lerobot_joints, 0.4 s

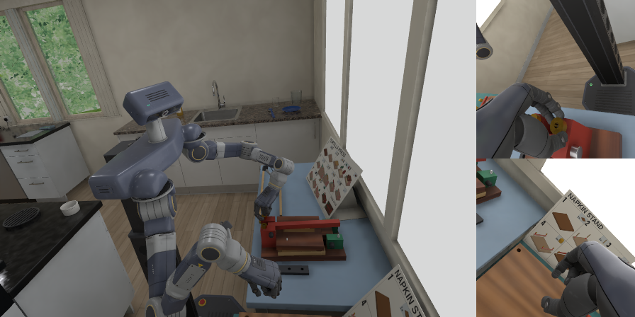R joints 73 45 -41 115 55 -105 -6, 415 -359 242, 0 0 -100, 99 17 0, 18, tips 15 24 125, 16 69 125, 7 44 74, -10 40 66, -22 39 59. L joints 37 70 -86 88 107 -93 -89, 380 95 141, 0 0 -100, 77 64 0, 18, tips 16 -33 124, 24 -65 125, 6 -66 124, -10 -41 58, -21 -40 53. Torso joints 658. Base. Camera 487 -847 887, -18 88 -43, 98 13 -13
{"right_j1.pos": 73.0, "right_j2.pos": 45.2, "right_j3.pos": -41.0, "right_j4.pos": 115.2, "right_j5.pos": 54.5, "right_j6.pos": -104.9, "right_j7.pos": -6.4, "right_grip.pos": 19, "right_thumb_x.pos": 15.0, "right_thumb_y.pos": 23.6, "right_thumb_z.pos": 124.8, "right_index_x.pos": 15.6, "right_index_y.pos": 69.1, "right_index_z.pos": 125.4, "right_middle_x.pos": 6.6, "right_middle_y.pos": 43.7, "right_middle_z.pos": 73.8, "right_ring_x.pos": -9.9, "right_ring_y.pos": 40.0, "right_ring_z.pos": 65.7, "right_little_x.pos": -21.6, "right_little_y.pos": 39.1, "right_little_z.pos": 59.0, "left_j1.pos": 37.0, "left_j2.pos": 70.0, "left_j3.pos": -85.5, "left_j4.pos": 87.8, "left_j5.pos": 106.7, "left_j6.pos": -93.1, "left_j7.pos": -88.8, "left_grip.pos": 18, "left_thumb_x.pos": 15.6, "left_thumb_y.pos": -32.6, "left_thumb_z.pos": 124.0, "left_index_x.pos": 24.3, "left_index_y.pos": -65.1, "left_index_z.pos": 125.4, "left_middle_x.pos": 5.6, "left_middle_y.pos": -65.5, "left_middle_z.pos": 124.4, "left_ring_x.pos": -9.8, "left_ring_y.pos": -40.7, "left_ring_z.pos": 57.7, "left_little_x.pos": -21.3, "left_little_y.pos": -40.0, "left_little_z.pos": 52.6, "t1.pos": 658.2, "forward.pos": 0.0, "left.pos": 0.0, "turn_left.pos": 0.0}

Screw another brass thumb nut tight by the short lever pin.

{"right_j1.pos": 73.1, "right_j2.pos": 45.2, "right_j3.pos": -41.0, "right_j4.pos": 115.5, "right_j5.pos": 54.6, "right_j6.pos": -105.0, "right_j7.pos": -6.2, "right_grip.pos": 18, "right_thumb_x.pos": 15.2, "right_thumb_y.pos": 22.8, "right_thumb_z.pos": 124.8, "right_index_x.pos": 15.5, "right_index_y.pos": 69.0, "right_index_z.pos": 125.4, "right_middle_x.pos": 6.5, "right_middle_y.pos": 43.9, "right_middle_z.pos": 73.9, "right_ring_x.pos": -9.9, "right_ring_y.pos": 39.9, "right_ring_z.pos": 65.7, "right_little_x.pos": -21.4, "right_little_y.pos": 39.1, "right_little_z.pos": 59.0, "left_j1.pos": 37.2, "left_j2.pos": 72.6, "left_j3.pos": -88.4, "left_j4.pos": 87.8, "left_j5.pos": 109.7, "left_j6.pos": -90.9, "left_j7.pos": -90.1, "left_grip.pos": 23, "left_thumb_x.pos": 15.6, "left_thumb_y.pos": -31.6, "left_thumb_z.pos": 124.0, "left_index_x.pos": 24.2, "left_index_y.pos": -68.3, "left_index_z.pos": 125.5, "left_middle_x.pos": 5.5, "left_middle_y.pos": -67.6, "left_middle_z.pos": 124.4, "left_ring_x.pos": -9.8, "left_ring_y.pos": -40.7, "left_ring_z.pos": 58.8, "left_little_x.pos": -20.8, "left_little_y.pos": -39.8, "left_little_z.pos": 52.9, "t1.pos": 658.7, "forward.pos": 0.0, "left.pos": 0.0, "turn_left.pos": 0.0}
